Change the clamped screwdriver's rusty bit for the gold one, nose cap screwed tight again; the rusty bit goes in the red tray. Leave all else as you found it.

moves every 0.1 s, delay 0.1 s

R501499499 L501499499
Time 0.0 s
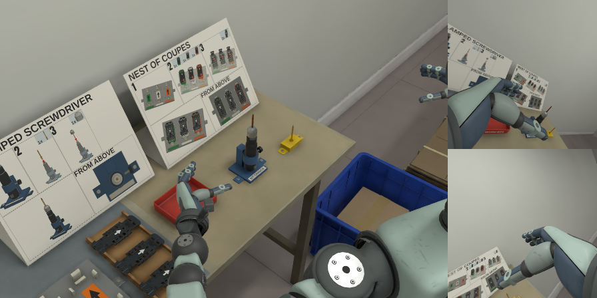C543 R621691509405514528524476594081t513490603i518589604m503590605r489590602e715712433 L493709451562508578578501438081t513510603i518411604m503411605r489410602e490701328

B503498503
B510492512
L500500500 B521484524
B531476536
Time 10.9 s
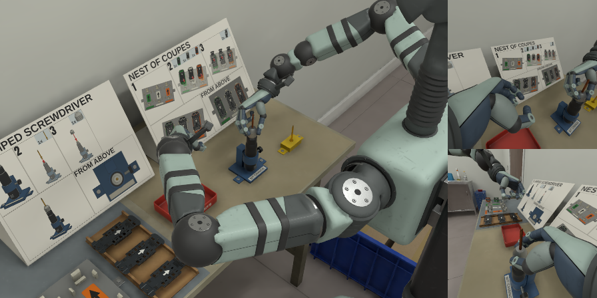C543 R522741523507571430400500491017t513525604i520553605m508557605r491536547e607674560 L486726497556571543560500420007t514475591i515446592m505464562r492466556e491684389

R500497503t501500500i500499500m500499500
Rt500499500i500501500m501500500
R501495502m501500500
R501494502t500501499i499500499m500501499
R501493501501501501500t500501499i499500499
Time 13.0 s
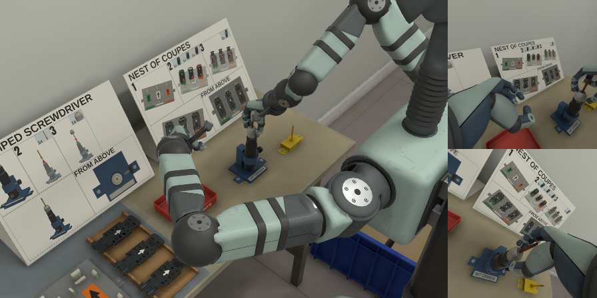C543 R521739524493600497459500591027t513521604i520559605m506561604r492534554e579645516 L486726498556571543560500420007t514475591i515446592m505464562r492466556e490684389

R501503499502509495500t499499501i500497501m500497501
R501502500501506497500t500503500i500496500m500496500
Rt500504500i500501500m500495500
Rt500504500i500502500m499500500
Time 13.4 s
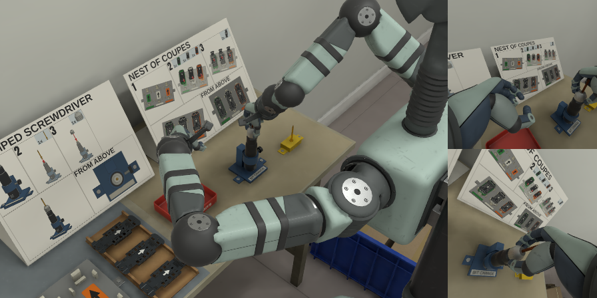C543 R521740524499600500471500596025t513521604i520558606m506559605r492534555e576648512 L486726498556571543560500420007t514475591i515446592m505464562r492466556e490684389

Rt500503500m500501500
R502499499500500500500t499500500i500498500m500498500
Rt500504499i500495499m500495499r500500499
R501499500500498500500t500506498m500494498r500500497
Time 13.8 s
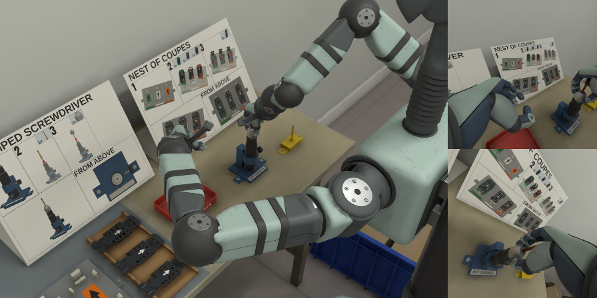C543 R521740523500600500471500596024t513523604i520560606m505559606r492534555e576648511 L486726498556571543560500420007t514475591i515446592m505464562r492466556e490684389

R501500501500485500500i499495499
R501499501500470500500t501508498i499495499m500495498e515492523
R501498501500457500500t501510498i499495499m500495499r500500498
R501499501500450500500r500500498
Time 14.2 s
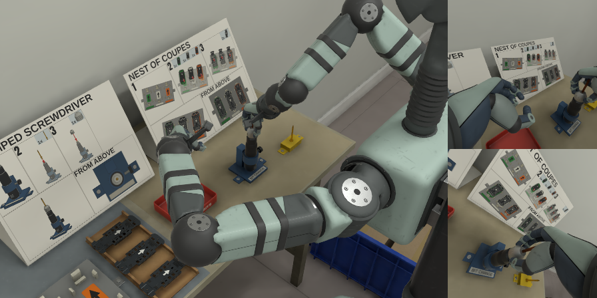C543 R521740524501600500445500583022t513523604i520558605m505558605r492534552e582644520 L486726498556571543560500420007t514475591i515446592m505464562r492466556e490684389

R501499501500447501500t501511497i499495499m500494498r500500498
R500498501500446501500r500500498
R500498500500446500500t500513496i500494499m500494498r500501498e532515547
R500498500500446500500t500515496m500493498r500501498
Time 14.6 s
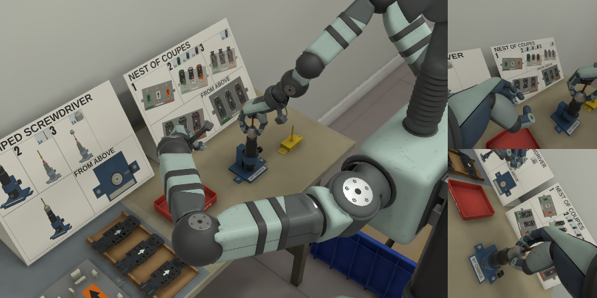C543 R521740524500600500403500523021t514523604i520557605m505557605r492534550e597646539 L486726498556571543560500420007t514475591i515446592m505464562r492466556e490684389

R499498500500445501500t500516495i499493498r500501498
R499498500500444501500
R500498500500444501500r500501499
R500499499500445500500
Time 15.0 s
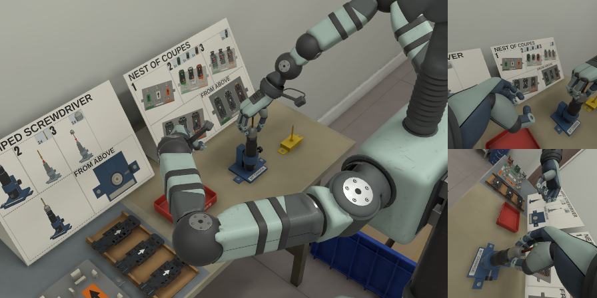C543 R521740524500600500410500456021t513523604i520557605m505556605r492535548e600651546 L486726498556571543560500420007t514475591i515446592m505464562r492466556e491684389

R500499499501445500500
R500498499501445500500
R500499499500445500500
R501499499500445499500
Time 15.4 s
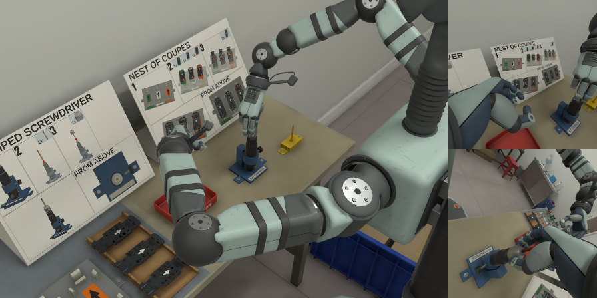C543 R521740524499600500468500405021t514523604i520557605m505556605r491536547e590657543 L486726498556571543560500420007t514475591i515446592m505464562r492466556e490684389

R501499499501445499500
R501499499501445499500
R502499499501445500500
R502499499501446500500t498515495
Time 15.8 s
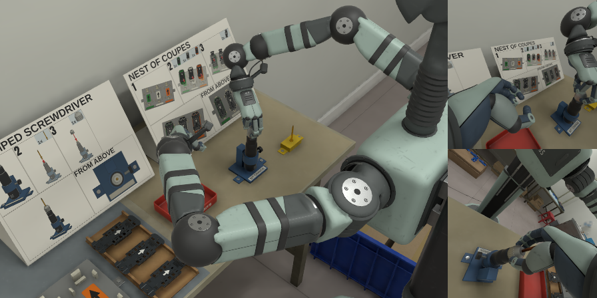C543 R521740524499600500553500415021t514524604i520558605m505557605r491536547e572669530 L486726498556571543560500420007t514475591i515446592m505464562r492466556e491684389

R502499499501451499500e479517468
R502499499501458499500t499509498i500495499m500495498
R503499499501469500500t501503500i500498500m500498500
R503499500500482500500t501500500i500501500m500499500
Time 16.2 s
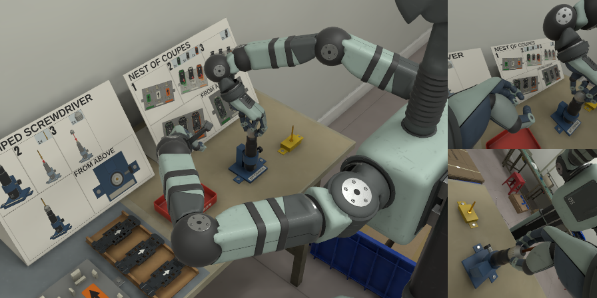C543 R521740524500600500592500461021t512524604i520557605m505557605r491536547e566673521 L486726498556571543560500420007t514475591i515446592m505464562r492466556e491684389

R502499500500500500500t501500500m500501500
R502500500500517500500t500500499i500501500
R502500501500534500500i500501500m500502500
R503499500500545500500t500497500i500503500m500503500
